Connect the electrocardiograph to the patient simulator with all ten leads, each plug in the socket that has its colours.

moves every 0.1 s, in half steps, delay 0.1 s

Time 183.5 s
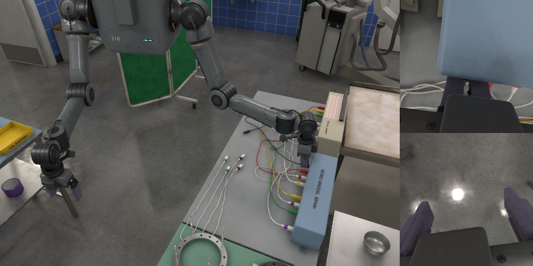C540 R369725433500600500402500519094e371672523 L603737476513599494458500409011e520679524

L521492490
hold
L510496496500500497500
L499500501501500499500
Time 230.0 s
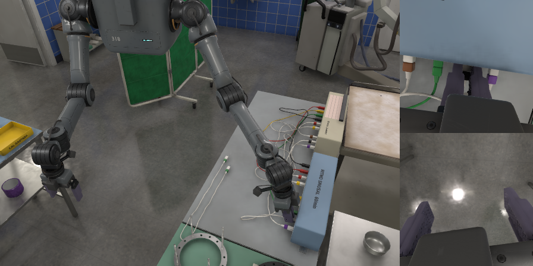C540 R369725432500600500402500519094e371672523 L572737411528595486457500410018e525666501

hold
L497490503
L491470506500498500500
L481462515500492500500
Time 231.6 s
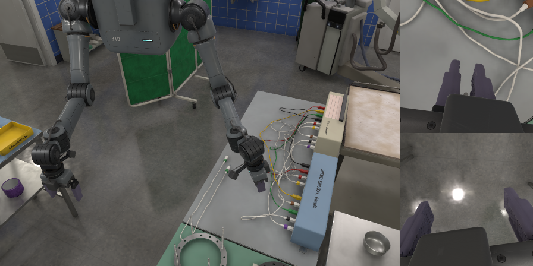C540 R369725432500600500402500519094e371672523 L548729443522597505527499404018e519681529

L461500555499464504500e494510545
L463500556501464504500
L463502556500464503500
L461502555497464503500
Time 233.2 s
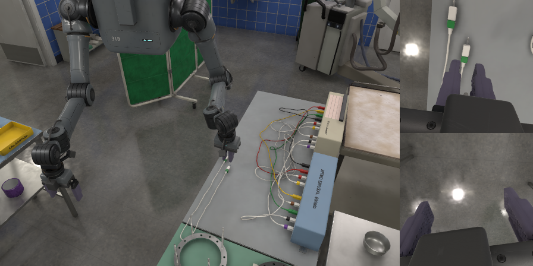C540 R369725432500600500402500519094e371672523 L523729480507599512590499456018e519682560

L497538497
L494558497500500503500
L497566497
L499556499
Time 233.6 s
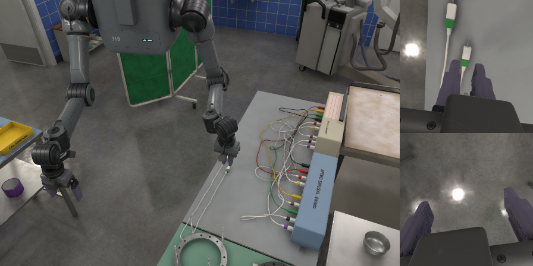C540 R369725432500600500402500519094e371672523 L522739480505599512590501456018e510684558

L501538501
L501518501
hold
hold
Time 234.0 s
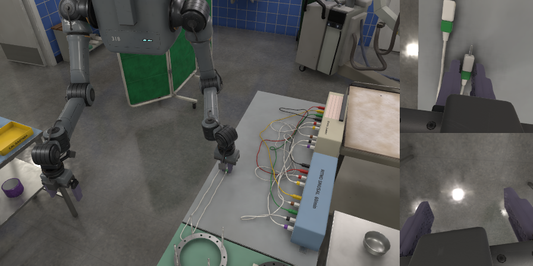C540 R369725432500600500402500519094e371672523 L522746480505599512590501456018e506685558

L501500499500500500482
L500500500
hold
hold
hold
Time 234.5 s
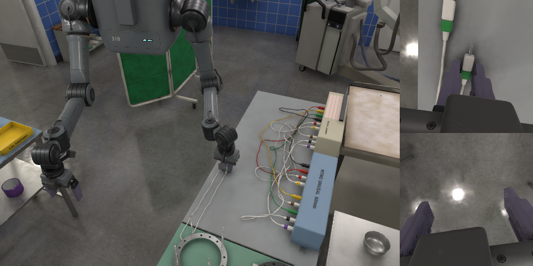C540 R369725432500600500402500519094e371672523 L522746480505599512590501456011e506685558

hold
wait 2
L501484499500508500500
L503468497500516500500
L511460494500524500500
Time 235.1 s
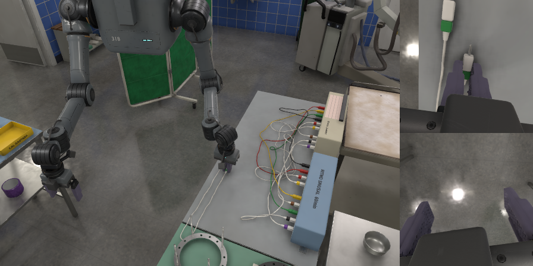C540 R369725432500600500402500519094e371672523 L522743480506599512588500452011e509684559

L521460490500532500500
L531468483500534500500
L540480478500534500500
L545490472500536500500
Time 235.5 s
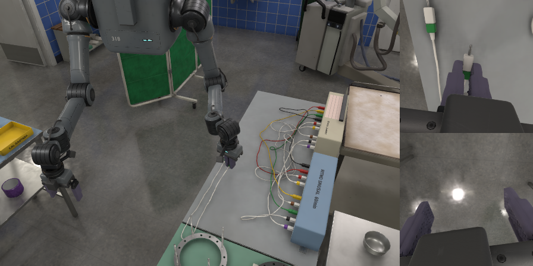C540 R369725432500600500402500519094e371672523 L528736477509599510574500433011e512684557

L550494471500536500500
L551496472499536499500
L551496472499536499500
L551496472500536500500
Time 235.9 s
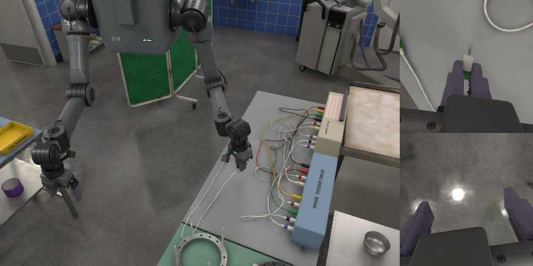C540 R369725432500600500402500519094e371672523 L539735471511599507553500415011e511685551

L551494469500534500500
L550494471499534499500
L551496472499536499500
L551496472500536500500
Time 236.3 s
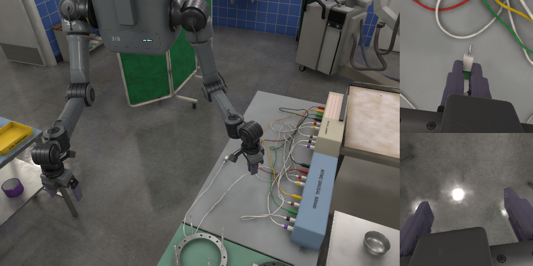C540 R369725432500600500402500519094e371672523 L550733464513599504528500404011e510685544

L550496471500536500500
L550494471499536499500
L551496472499534499500
L551496472500534500500
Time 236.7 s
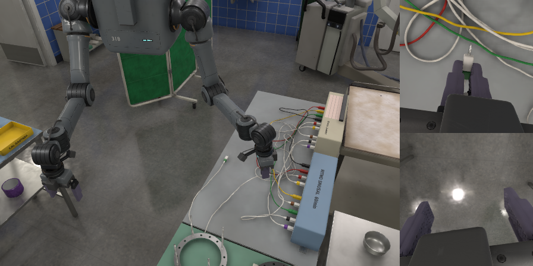C540 R369725432500600500402500519094e371672523 L561733458513599500501500400011e511684536

L551494469500536500500
L551494469499536499500
L551498472499534499500
L554510472500530500500
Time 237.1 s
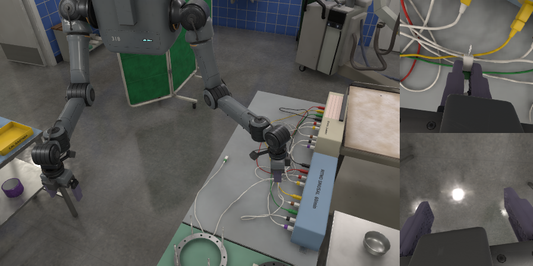C540 R369725432500600500402500519094e371672523 L571732452513599496477500403011e513682529

L554520472500526500500
L540524478499516499500
L524524487499508499500
L510516496500502500500
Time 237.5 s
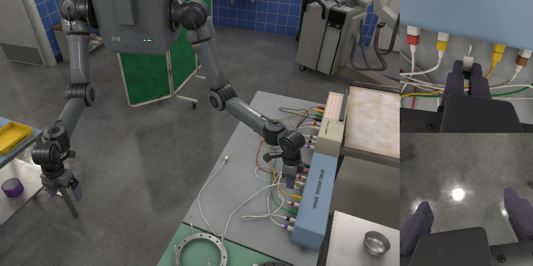C540 R369725432500600500402500519094e371672523 L582736446512599494458499409011e519678520

hold
hold
L500500500
hold
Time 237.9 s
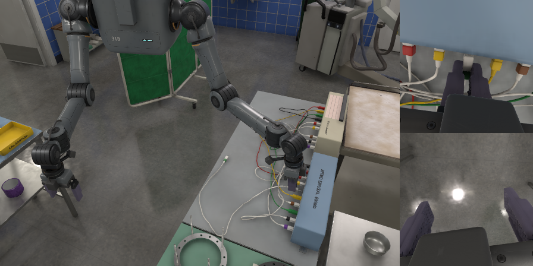C540 R369725432500600500402500519094e371672523 L583737446512599494458499409011e520677519

L506500497500500497500
L511498494
L514498494
L514498494499500499500
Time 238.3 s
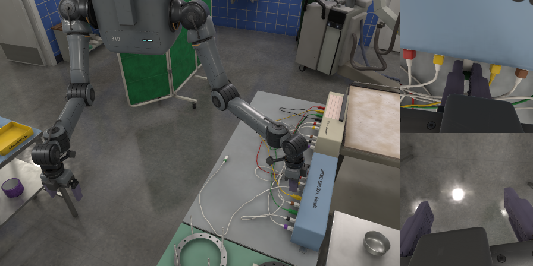C540 R369725432500600500402500519094e371672523 L585737445513599494458500409011e521677519

L516498493500500497500
L518496493499500496500
L518496493
L520494492
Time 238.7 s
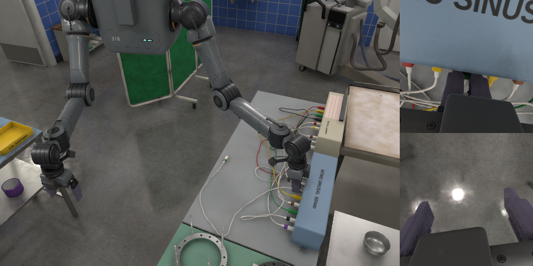C540 R369725432500600500402500519094e371672523 L587737444514599494458500409011e523676517

L524494490497500494500
L523492492
L521492490
hold
